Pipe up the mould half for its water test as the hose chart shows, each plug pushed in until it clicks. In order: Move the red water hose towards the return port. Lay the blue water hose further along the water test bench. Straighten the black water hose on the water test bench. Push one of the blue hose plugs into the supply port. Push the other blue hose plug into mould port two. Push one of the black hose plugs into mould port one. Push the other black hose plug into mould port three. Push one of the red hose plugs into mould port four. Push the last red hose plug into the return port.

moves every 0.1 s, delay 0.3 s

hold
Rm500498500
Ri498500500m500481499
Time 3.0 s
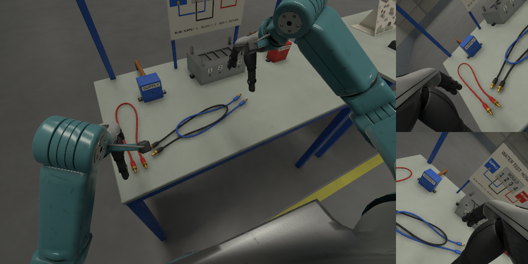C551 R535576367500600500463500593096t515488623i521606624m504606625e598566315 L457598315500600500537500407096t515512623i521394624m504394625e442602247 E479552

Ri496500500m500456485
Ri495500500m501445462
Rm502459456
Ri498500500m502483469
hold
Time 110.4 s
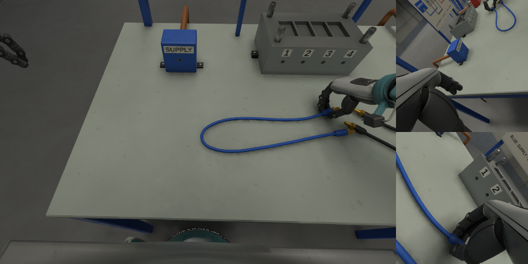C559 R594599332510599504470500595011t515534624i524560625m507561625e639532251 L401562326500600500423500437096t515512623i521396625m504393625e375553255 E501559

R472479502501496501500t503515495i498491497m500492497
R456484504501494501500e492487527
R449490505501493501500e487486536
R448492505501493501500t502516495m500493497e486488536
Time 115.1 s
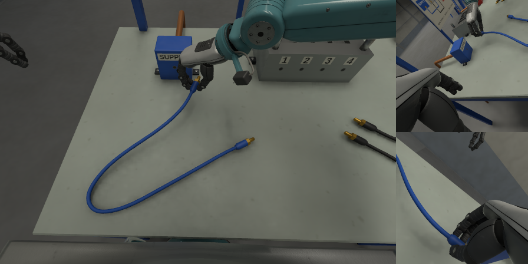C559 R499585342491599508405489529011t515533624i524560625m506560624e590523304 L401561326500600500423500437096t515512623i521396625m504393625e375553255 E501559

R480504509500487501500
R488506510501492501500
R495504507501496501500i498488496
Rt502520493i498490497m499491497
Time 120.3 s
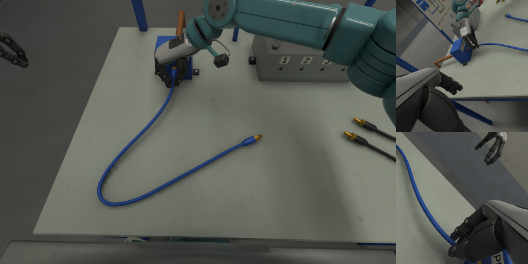C559 R486589350488599505401488501005t515532626i524552626m507553626e573538308 L401561326500600500423500437096t515512623i521396625m504393625e375553255 E501559

R502499512
R502499514m497477485
R502499515t506548473
R503499516i491477488
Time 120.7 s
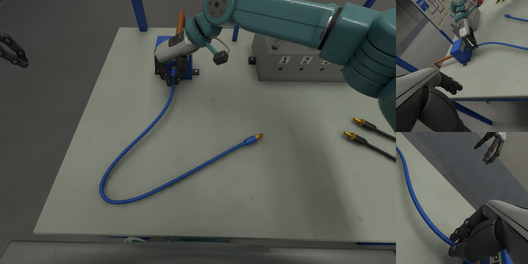C558 R486589351488599504401488501004t515533626i525550626m507553627e571538309 L401561326500600500423500437096t515512623i521396625m504393625e375553255 E501559

R503499518
R503499518t506548473
hold
hold
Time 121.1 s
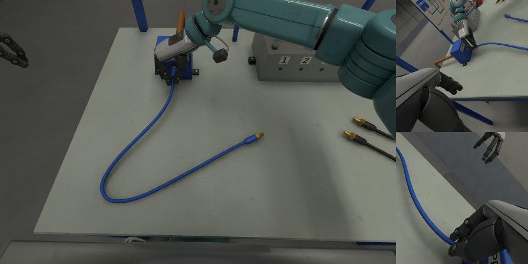C558 R486589353488599503401488501004t516533626i525552626m507553627e570539309 L401561326500600500423500437096t515512623i521396625m504393625e375553255 E501559

hold
R503499507e504495500
R502498501e508493500
R502499500e508496499
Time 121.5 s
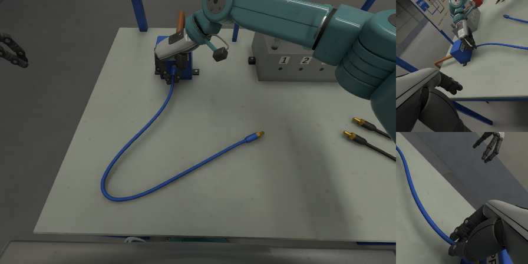C558 R486589353488599503401488501004t516533626i525552626m507553627e569539309 L401561326500600501423500437096t515512623i521396625m504393625e375553255 E501559

R501499499501500501500t506547474i491476488e505498500
Rt504537482i494484492m497484490
Rt501516494i498499498m499499496
Rt500500498i499510500m499509498
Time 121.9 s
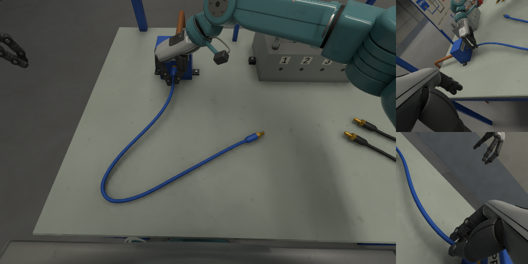C559 R486589351488599505401488502004t516533626i525552626m507553627e573537308 L401561326500600500423500437096t515512623i521396625m504393625e375553255 E501559

Rt499497499i499511499m499509499
Rt499495500i498509499m499509500
Rt499496500i499504500m499503501
Rt500499500i499500500
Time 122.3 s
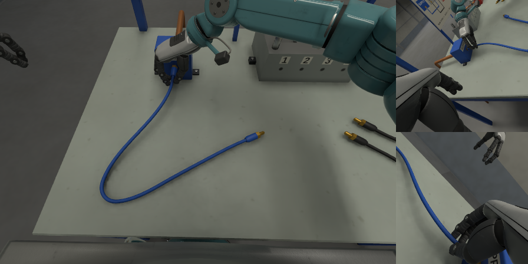C559 R486589351488599505401487501012t516533624i525560626m507560625e573537308 L401561326500600500423500437096t515512623i521396625m504393625e375553255 E501559

R500499500t500497500i500502500m500502500
R501493499t500495500i500504500m500505500
R502486499
R502479500
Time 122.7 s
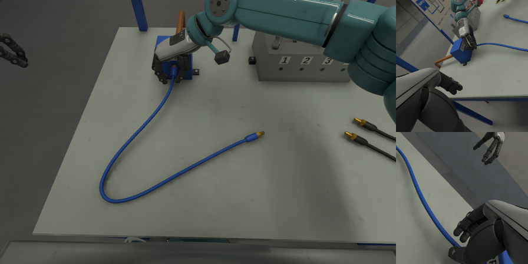C559 R486588351487599505401487501019t515530624i524564625m506563625e573537308 L401561326500600500423500437096t515512623i521396625m504393625e375553255 E501559

R502475501
R501477502
R501484503
R500492502
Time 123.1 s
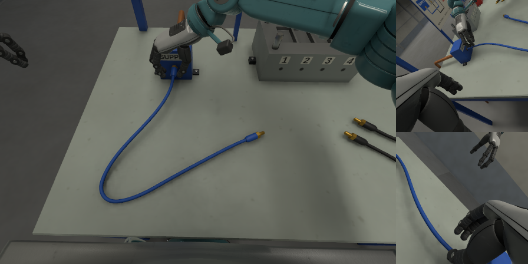C559 R487580351487599506401487501027t515525624i524568626m506568626e574533308 L401561326500600500423500437096t515512623i521396625m504393625e375553255 E501559

hold
hold
hold
hold
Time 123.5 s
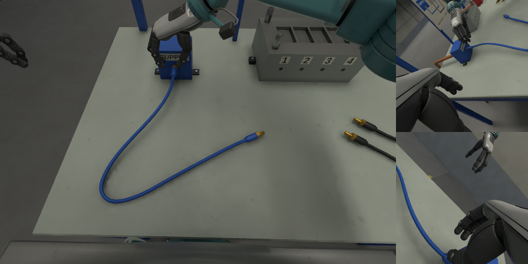C559 R487576352487599505401487501028t515525624i524568626m506568626e574531308 L401561326500600500423500437096t515512623i521396625m504393625e375553255 E501559

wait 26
R502501498500505499500
R505503495501510499500
R508504492501514499500e518482496
R509504491500517499500
R509504491500519498500
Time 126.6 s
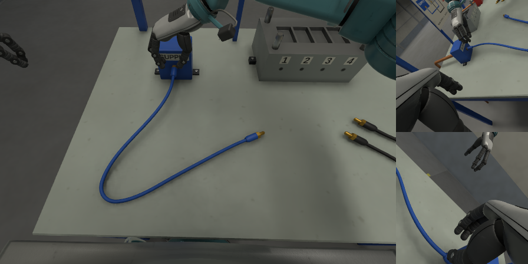C559 R488576351489599507401488508028t515525624i524568626m506568626e576529308 L401561326500600500423500437096t515512623i521396625m504393625e375553255 E501559

R509505491500519498500
R509505491499519498500
R509505491499519498500
R508505491499519498500
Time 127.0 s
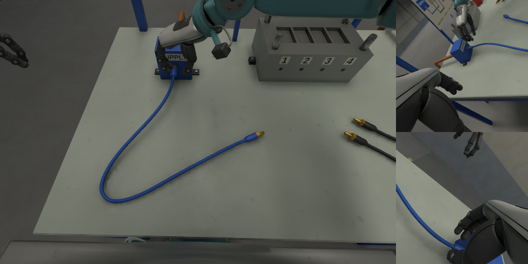C559 R492579347494599510407491534028t515525624i524568626m506568626e582518305 L401562326500600500423500437096t515512623i521396625m504393625e375553255 E501559

R509505491499519498500e494481495
R509505492499519497500
R508505492499519498500
R509505492499519498500
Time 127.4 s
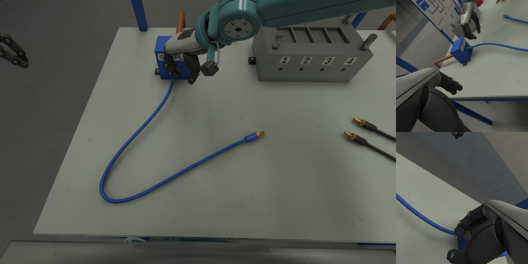C559 R497581343500600510420494559028t515525624i524568626m506568626e581508303 L401562326500600500423500437096t515512623i521396625m504393625e375553255 E501559

R509505492498519498500
R509505492498519498500
R508505492498518498500
R507504493499515499500
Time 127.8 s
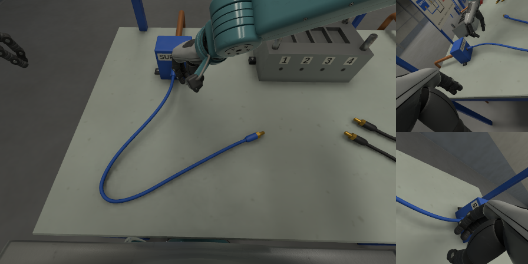C559 R501583340505600507439497579028t515525624i524568626m506568626e579506302 L401561326500600500423500437096t515512623i521396625m504393625e375553255 E501559

R505503495499511499500
R503502497
hold
R500500500500500500500
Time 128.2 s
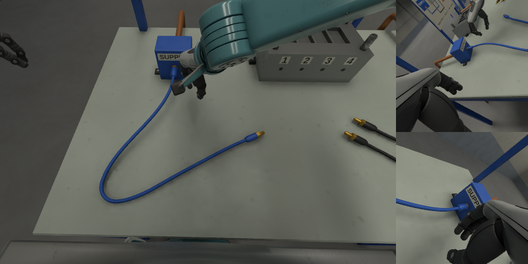C559 R504585337508600504459500591028t515525624i524568626m506568626e577506303 L401561326500600500423500437096t515512623i521396625m504393625e375553255 E501559

R500500500
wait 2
B498496500
B492487500
B484475500
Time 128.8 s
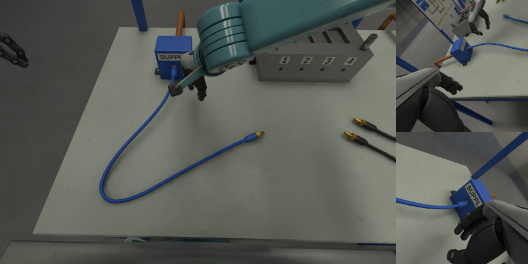C559 R504585336508600504459500591028t515525624i524568626m506568626e577506303 L401561326500600500423500437096t515512623i521396625m504393625e375553255 E501559

B477464500
B472456500
B470452501
B470451501
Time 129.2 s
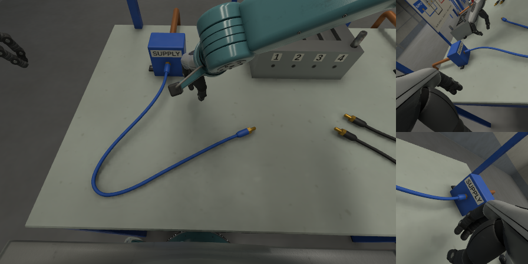C559 R504585336509600503459500591028t515525624i524568626m506568626e577506303 L402562326500600500423500437096t515512623i521396625m504393625e375553254 E501559

B472455500
B477462500
B483471500
B489483500
